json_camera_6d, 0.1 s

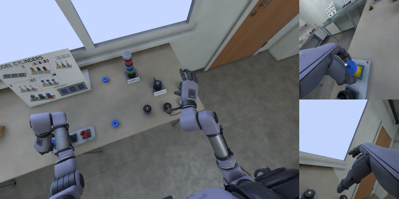R 150 -87 636, -13 -42 90, 24 -89 -38, 96, tips 15 -12 123, 26 105 124, 5 106 125, -16 106 122, -40 102 103. L -559 251 728, 0 36 93, 48 -82 32, 52, tips 15 -13 124, 24 -80 125, 5 -80 125, -11 -40 66, -27 -38 59. Base. Camera 1685, 0 -36 -93
{"right": {"position": [0.150, -0.087, 0.636], "rotation": [-0.963, -0.165, -0.212, 0.237, -0.892, -0.385], "gripper": 0.096, "thumb": [0.015, -0.012, 0.123], "index": [0.026, 0.105, 0.124], "middle": [0.005, 0.106, 0.125], "ring": [-0.016, 0.106, 0.122], "little": [-0.040, 0.102, 0.103]}, "left": {"position": [-0.559, 0.251, 0.728], "rotation": [-0.879, -0.445, 0.170, 0.477, -0.819, 0.320], "gripper": 0.052, "thumb": [0.015, -0.013, 0.124], "index": [0.024, -0.080, 0.125], "middle": [0.005, -0.080, 0.125], "ring": [-0.011, -0.040, 0.066], "little": [-0.027, -0.038, 0.059]}, "base": [0.000, 0.000, 0.000]}

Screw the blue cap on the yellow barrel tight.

{"right": {"position": [0.150, -0.087, 0.636], "rotation": [-0.963, -0.165, -0.211, 0.237, -0.892, -0.385], "gripper": 0.096, "thumb": [0.015, -0.012, 0.123], "index": [0.026, 0.105, 0.124], "middle": [0.005, 0.106, 0.125], "ring": [-0.016, 0.106, 0.122], "little": [-0.040, 0.102, 0.103]}, "left": {"position": [-0.559, 0.251, 0.728], "rotation": [-0.879, -0.445, 0.170, 0.477, -0.819, 0.320], "gripper": 0.049, "thumb": [0.015, -0.016, 0.124], "index": [0.024, -0.077, 0.125], "middle": [0.005, -0.077, 0.125], "ring": [-0.011, -0.040, 0.066], "little": [-0.027, -0.038, 0.059]}, "base": [0.000, 0.000, 0.000]}
